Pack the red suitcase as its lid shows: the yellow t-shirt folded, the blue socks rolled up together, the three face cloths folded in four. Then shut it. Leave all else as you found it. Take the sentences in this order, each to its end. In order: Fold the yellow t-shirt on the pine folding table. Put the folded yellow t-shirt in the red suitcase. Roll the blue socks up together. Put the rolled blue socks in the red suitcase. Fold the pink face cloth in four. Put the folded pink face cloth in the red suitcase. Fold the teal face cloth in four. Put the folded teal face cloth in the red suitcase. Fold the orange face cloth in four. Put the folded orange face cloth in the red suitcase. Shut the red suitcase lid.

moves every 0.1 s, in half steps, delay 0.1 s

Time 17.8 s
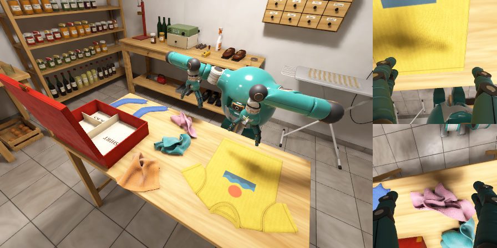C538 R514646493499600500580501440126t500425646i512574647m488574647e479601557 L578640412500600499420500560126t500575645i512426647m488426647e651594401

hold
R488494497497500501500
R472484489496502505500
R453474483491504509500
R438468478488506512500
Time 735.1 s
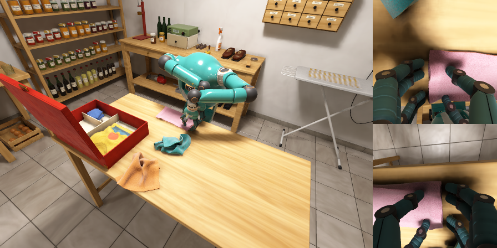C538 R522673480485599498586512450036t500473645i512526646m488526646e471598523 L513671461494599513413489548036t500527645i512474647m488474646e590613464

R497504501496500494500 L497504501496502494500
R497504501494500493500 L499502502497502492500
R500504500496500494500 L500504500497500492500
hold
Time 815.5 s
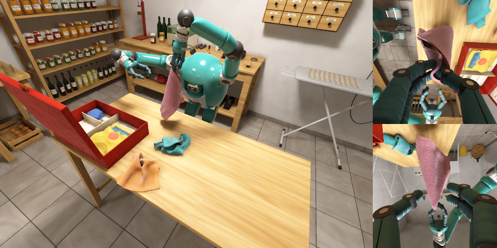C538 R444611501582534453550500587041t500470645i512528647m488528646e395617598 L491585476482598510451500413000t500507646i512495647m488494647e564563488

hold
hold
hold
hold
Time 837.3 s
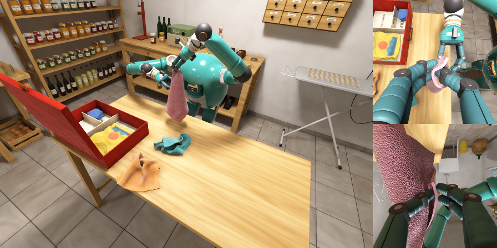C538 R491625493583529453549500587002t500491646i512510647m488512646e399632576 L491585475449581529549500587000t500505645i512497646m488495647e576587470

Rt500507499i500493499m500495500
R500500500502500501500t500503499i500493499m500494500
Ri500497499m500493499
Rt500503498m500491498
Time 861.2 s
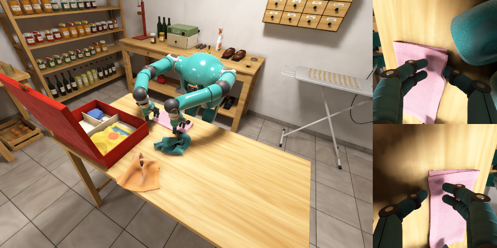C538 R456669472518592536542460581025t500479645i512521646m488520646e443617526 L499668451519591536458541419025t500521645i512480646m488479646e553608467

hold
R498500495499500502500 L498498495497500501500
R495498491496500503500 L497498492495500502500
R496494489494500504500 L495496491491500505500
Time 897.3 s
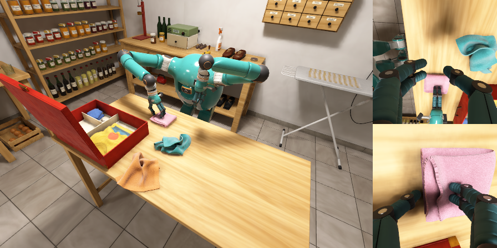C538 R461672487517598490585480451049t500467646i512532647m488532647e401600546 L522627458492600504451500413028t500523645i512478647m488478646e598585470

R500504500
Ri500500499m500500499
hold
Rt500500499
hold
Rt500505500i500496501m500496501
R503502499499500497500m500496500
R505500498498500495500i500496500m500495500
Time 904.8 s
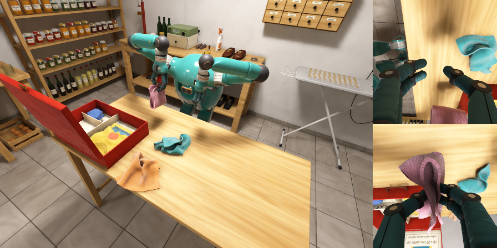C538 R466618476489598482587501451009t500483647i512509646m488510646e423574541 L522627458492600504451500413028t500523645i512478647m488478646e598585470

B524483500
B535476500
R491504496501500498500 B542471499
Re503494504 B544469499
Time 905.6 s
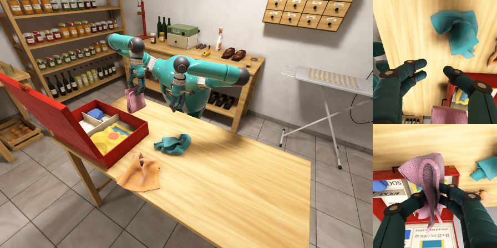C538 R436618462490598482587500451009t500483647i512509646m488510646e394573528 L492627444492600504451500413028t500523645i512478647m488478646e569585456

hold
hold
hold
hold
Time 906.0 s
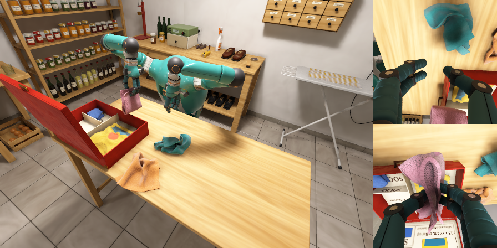C538 R433618460490598482587500451009t500483647i512509646m488510646e390573526 L489626442492600504451500413028t500523645i512478647m488478646e565585454

hold
hold
hold
hold
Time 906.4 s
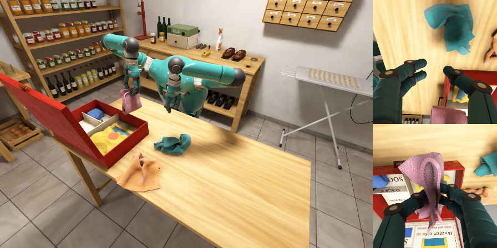C538 R432618460490598482587500451009t500483647i512509646m488510646e390573526 L488627442492600504451500413028t500523645i512478647m488478646e565585454

hold
hold
hold
hold
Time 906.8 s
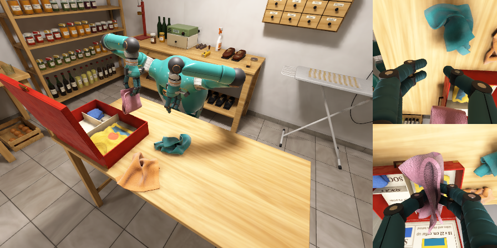C538 R432618460490598482587500451009t500483647i512509646m488510646e390573526 L488627442492600504451500413028t500523645i512478647m488478646e564585454

hold
hold
hold
hold
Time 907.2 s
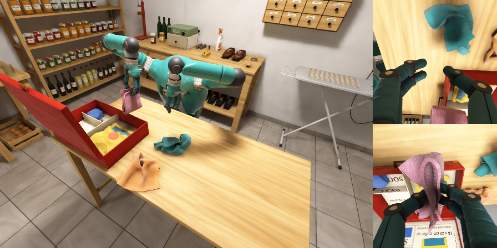C538 R432618460490598482587500451009t500483647i512509646m488510646e390573526 L488627442492600504451500413028t500523645i512478647m488478646e564585454

hold
R498500499
R485500500
R470500499499500502500
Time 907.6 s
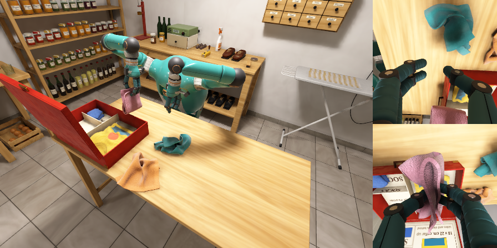C538 R432618460490598482587500451009t500483647i512509646m488510646e389573526 L488627442492600504451500413028t500523645i512478647m488478646e564585454

R457498498
R446498497498502504500
R444500496
R443500495498502504500
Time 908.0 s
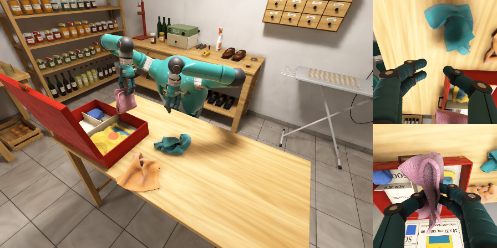C538 R423618459488598481587501450009t500483647i512509646m488510646e386575528 L488627442492600504451500413028t500523645i512478647m488478646e564585454

R443498495e481502518
R443498495500500504500
R443498495497502505500
R445500494
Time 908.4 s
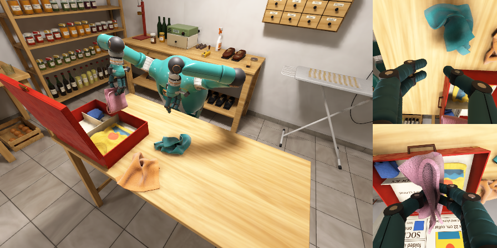C538 R411617458486597481586502450009t500483647i512509646m488509646e381576532 L488627442492600504451500413028t500523645i512478647m488478646e565585454

R443500494498502504500
R443500494
R443500494498500504500
R443500494498500504500
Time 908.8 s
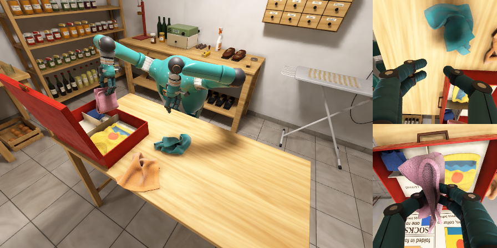C538 R397618457483596480586504449009t500483647i512509646m488509646e376579535 L488627442492600504451500413028t500523645i512478647m488478646e565585454

R443500494500502504500
R443500494499502506500e494502508
R442500491499502506500e494502508
R441500490497502505500e494504504
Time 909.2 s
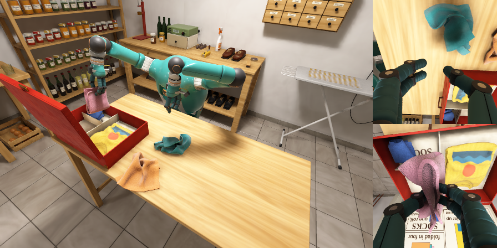C538 R386618456480596479585506448009t500483647i512509646m488509646e374580536 L488627442492600504451500413028t500523645i512478647m488478646e564586454

R438502491499504506500
R436502490499504506500
R437502488499502506500
R439504489499502506500
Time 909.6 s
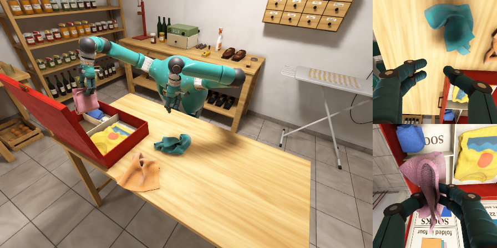C538 R373618453476595479584509446009t500483647i512509646m488509646e373581537 L488627442492600504451500413028t500523645i512478647m488478646e564586454

R442504491499502506500
R445504490499502506500
R450506490499502506500
R455508492499504506500
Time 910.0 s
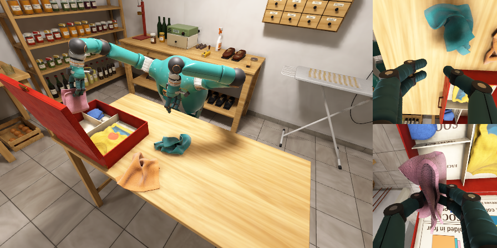C538 R360619451472594479583512445009t500483647i512509646m488509646e372584535 L488627442492600504451500413028t500523645i512478647m488478646e564586454

R461512493504504506500
R466520493509504504500
R472536494512504503500e513510473
R475548493514504502500
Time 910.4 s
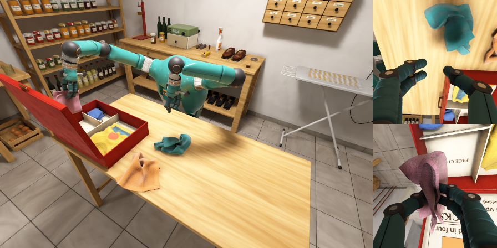C538 R350623450469594484581517444009t500482647i512508646m488509646e374587531 L488627442492600504451500413028t500523645i512478647m488478646e564586454

R479556493515504500500
R482560492515504500500
R486560491513504500500
R491556491513502500500
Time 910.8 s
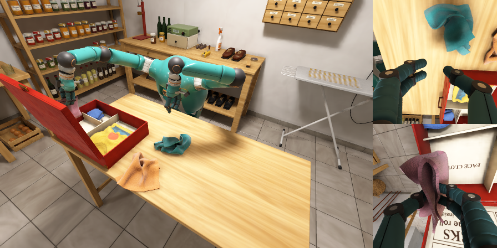C538 R346635448468595495579524444009t500482647i512508646m488509645e377593523 L488627442492600504451500413028t500523645i512478647m488478646e564586454

R494544493509500500500
R495532496506500501500
R496516498
hold
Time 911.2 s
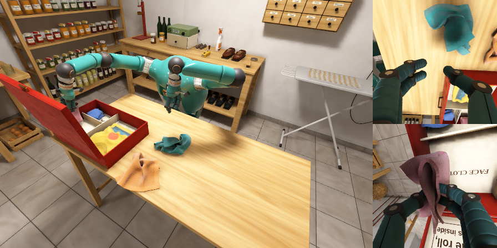C538 R345644447468595502579527445009t500482647i512508646m488509645e379598519 L488627442492600504451500413028t500523645i512478647m488478646e564586454

hold
hold
hold
hold
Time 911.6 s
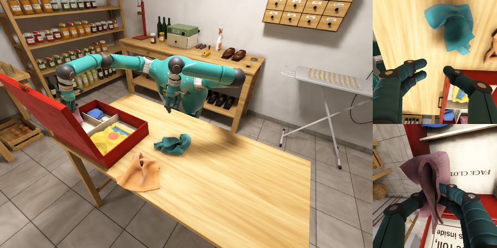C538 R345644447468595502579527445009t500482647i512508646m488509645e378598519 L488627442492600504451500413028t500523645i512478647m488478646e564586454

hold
hold
hold
R495500506503500499500
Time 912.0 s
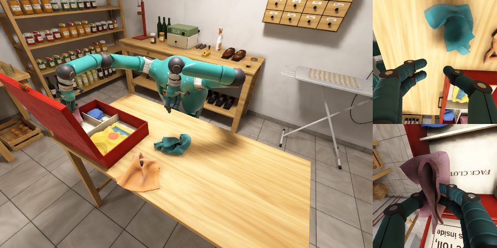C538 R345644447468595502579527445009t500482647i512508646m488509645e378597519 L488627442492600504451500413028t500523645i512478647m488478646e564586454

R490502511504500497500
R489506515504500497500
R490510513505500498500
R497512507505500498500
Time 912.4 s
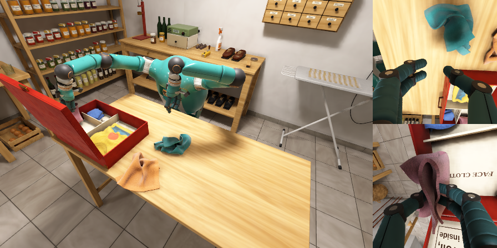C538 R343644449470595503579527445009t500482647i512508646m488509645e378598520 L488627442492600504451500413028t500523645i512478647m488478646e564586454

R502516501
R509518495503500499500
R510520493
R512520492501500498500
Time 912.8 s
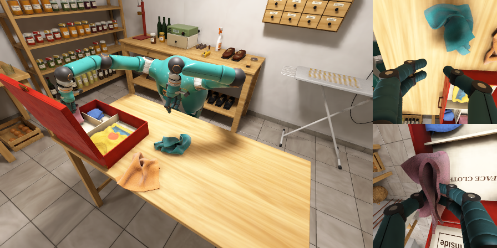C538 R343648450471595506579528446009t500482647i512508646m488509645e378600519 L488627442492600504451500413028t500523645i512478647m488478646e564586454

R510518493501500498500
R512518492500500496500e505504494
R512516492e504502495
R512516492499500497500e503504495
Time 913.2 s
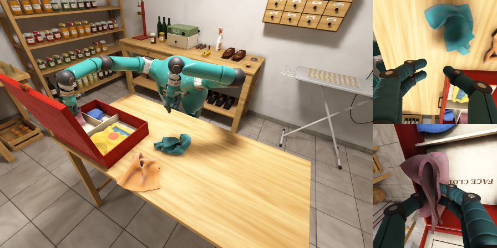C538 R346652449473596506580526446009t500482647i512508646m488509645e378601517 L488627442492600504451500413028t500523645i512478647m488478646e564586454

R512518492500500496500
R513516491498500495500
R513514491498498495500
R512514492498498495500
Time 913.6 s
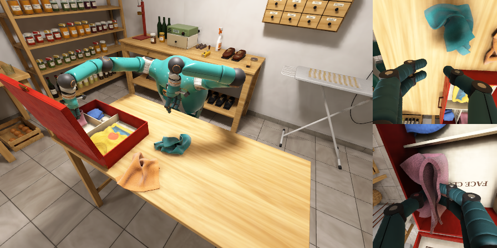C538 R349656446476597505581523446009t500482647i512509646m488509645e379603516 L488627442492600504451500413028t500523645i512478647m488478646e564586454

R512514492498500495500
R512516492498500495500
R512516492498500495500
R512516492498500495500
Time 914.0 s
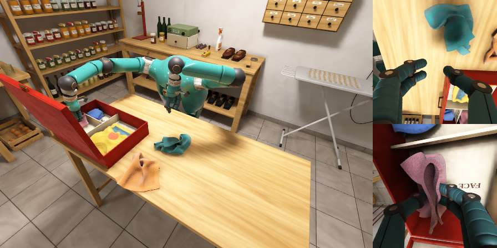C538 R351659445480598504582519446009t500483647i512509646m488509646e379605516 L488627442492600504451500413028t500523645i512478647m488478646e564586454

R513514491496500494500
R513514491497498492500
R513514491497498492500
R515514492497500492500
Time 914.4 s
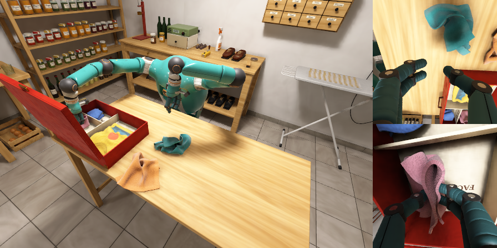C538 R354662443484599502583514446009t500483647i512509647m488509646e379607515 L488627442492600504451500413028t500523645i512478647m488478646e564586454

R515514492496500494500
R513512491496500494500
R513512491499500493500
R512510492499500493500
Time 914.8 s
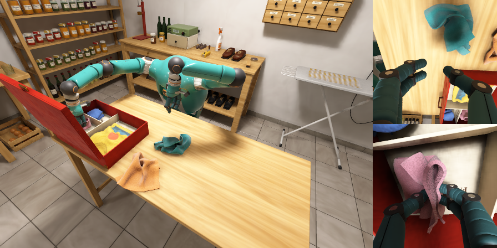C538 R357665441489599500584509446009t500483647i512509647m488509646e379609514 L488627442492600504451500413028t500523645i512478647m488478646e564586454

R509508495
R504504497499498497500
hold
hold
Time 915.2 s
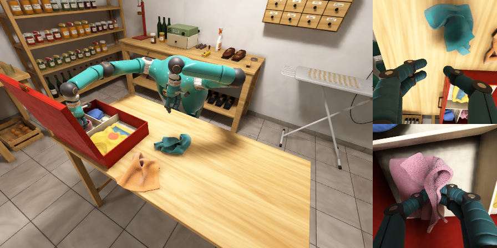C538 R359666440493600499584506446009t500483647i512510647m488510646e380610513 L488627442492600504451500413028t500523645i512478647m488478646e564586454

hold
hold
R501500498498500499500t500516493i500490495m500490496
R503502499497500496500t500509496i500497498m500498498
R503502499495500496500t500500498i500506499m500506500
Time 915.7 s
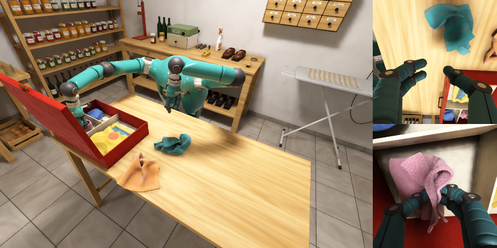C538 R359666440494600498584505446010t500483646i512510647m488510646e380610513 L488627442492600504451500413028t500523645i512478647m488478646e564586454

R501502498495500496500t500497499i500508500m500508500
R501502498496500494500t500497499i500507499m500507500
R501502498496500494500t500498500i500505500m500505500
R501502498495500496500t500498500m500502500
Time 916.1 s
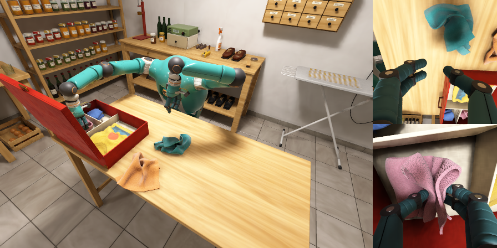C538 R360667439498600496584500446022t500480645i512519646m488519647e378610515 L488627442492600504451500413028t500523645i512478647m488478646e564586454

R503500499497500496500t500499500i500500501
R502500501499500497500i500499500m500499500
Rt500502499i500498499m500498499
Rt500506498i500496498m500495498
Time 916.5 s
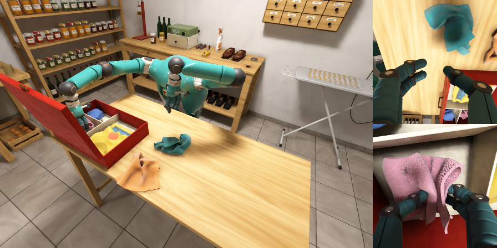C538 R360667439500600494584497446023t500479645i512519647m488520646e377611516 L488627442492600504451500413028t500523645i512478647m488478646e564586454

Rt500508498i500495498m500494498
Rt500507498i500495499
hold
Rt500502500i500498500m500498500
R500500500498500499500t500501500i500499500m500499500
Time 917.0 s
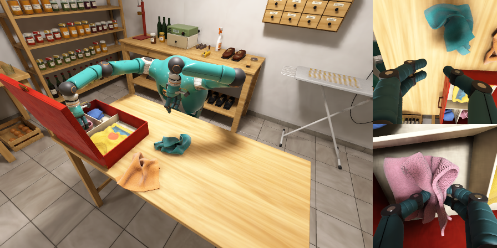C538 R360667439500600494584497446015t500484644i512516645m488516645e377611516 L488627442492600504451500413028t500523645i512478647m488478646e564586454

R501500498497500496500i500500501m500500501
R504500497498500495500t500501500
R506500496498498495500t500500501
R506500496496498494500
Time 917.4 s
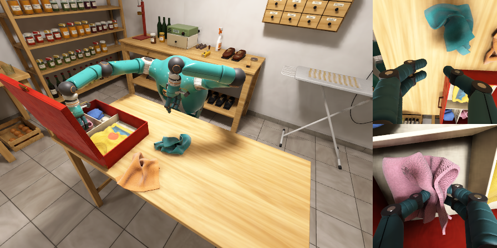C538 R361667439502600492584494446017t500483645i512517647m488517646e377611516 L488627442492600504451500413028t500523645i512478647m488478646e564586454

R504500495496498494500
R504500495496498494500
R506500496496498494500
R505498498496500494500
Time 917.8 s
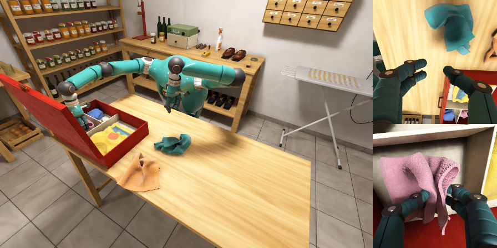C538 R362667438506599490585489448018t500482646i512517647m488517646e376612516 L488627442492600504451500413028t500523645i512478647m488478646e564586454

R505498498496500494500
R506500496495498496500
R506500496495498496500
R505500498494498493500
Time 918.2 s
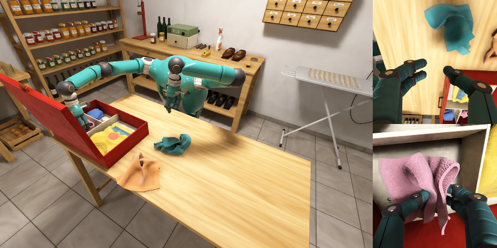C538 R363667437510599487585484449018t500482646i512517647m488517646e375612517 L488627442492600504451500413028t500523645i512478647m488478646e564586454

R504498497494498493500
R504498495495498496500
R506496496495498496500
R506496496496498494500e497494505
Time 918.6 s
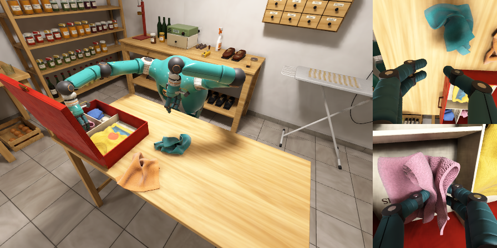C538 R364666437515598484585479451018t500482646i512517647m488517646e374613518 L488627442492600504451500413028t500523645i512478647m488478646e564586454

R505496498496498494500
R506494496495498496500
R506490496
R507492499
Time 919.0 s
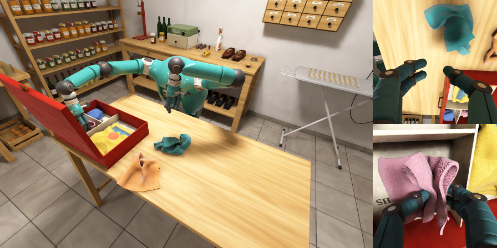C538 R366665436519596481584474453018t500482646i512517647m488517646e373612519 L488627442492600504451500413028t500523645i512478647m488478646e564586454

R507490499
R505488498
R504488497497498501500
R503490499
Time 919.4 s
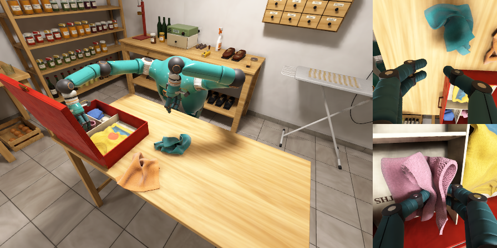C538 R367663436519596481584474453018t500482646i512517647m488517646e373611519 L488627442492600504451500413028t500523645i512478647m488478646e564586454

R502490501
R504488502
R504488500499500502500
R502490501
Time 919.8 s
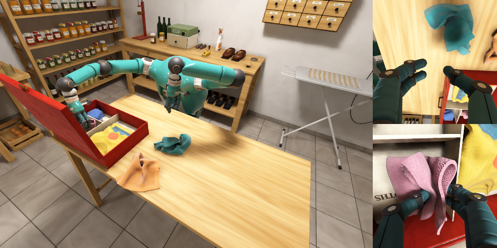C538 R368661435519596480585474454018t500482646i512517647m488517646e373610520 L488627442492600504451500413028t500523645i512478647m488478646e564586454

R502490501499500502500
R502488501499500502500
R502488501500500504500
R501488503
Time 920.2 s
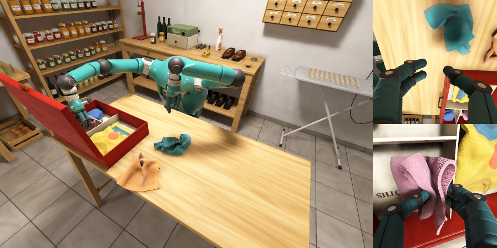C538 R368658436517596479585475454018t500482646i512517647m488517646e373608521 L488627442492600504451500413028t500523645i512478647m488478646e564586454

R501488503499500502500
R499488502499500502500
R499488502498500504500
R501488503
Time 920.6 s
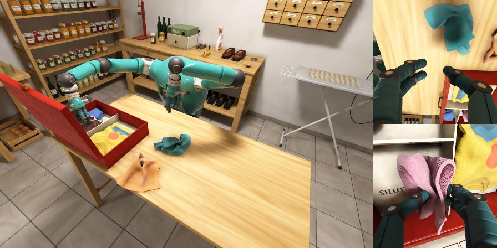C538 R368656436515597479586477454018t500482646i512517647m488517646e372607522 L488627442492600504451500413028t500523645i512478647m488478646e564586454

R501488503498500504500
R499488502
R499490502501500503500
R499490502501500503500
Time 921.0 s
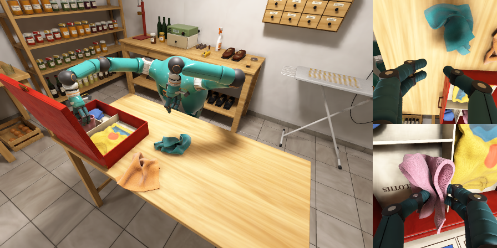C538 R368653436512597478586478455018t500482646i512517647m488517646e372605523 L488627442492600504451500413028t500523645i512478647m488478646e564586454

R501490503498500504500
R498488504
R498488504499502502500
R498488504501502503500
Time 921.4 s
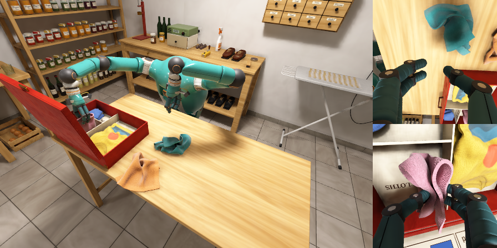C538 R368651437510597477587480455018t500482646i512517647m488517646e371604524 L488627442492600504451500413028t500523645i512478647m488478646e564586454

R498488504500500504500
R498490504
R497490505499500502500
R496490505499500502500
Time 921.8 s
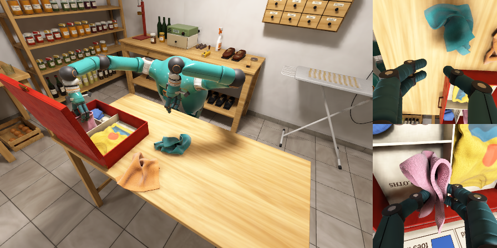C538 R368649438508597477587482454018t500482646i512517647m488517646e371602524 L488627442492600504451500413028t500523645i512478647m488478646e564586454

R496490503499500502500
R498492504499500502500
hold
hold
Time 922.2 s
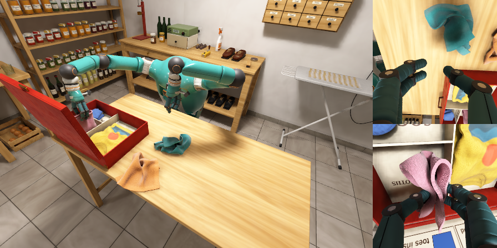C538 R367647438507597476587483454018t500482646i512517647m488517646e371601526 L488627442492600504451500413028t500523645i512478647m488478646e564586454

hold
hold
hold
hold
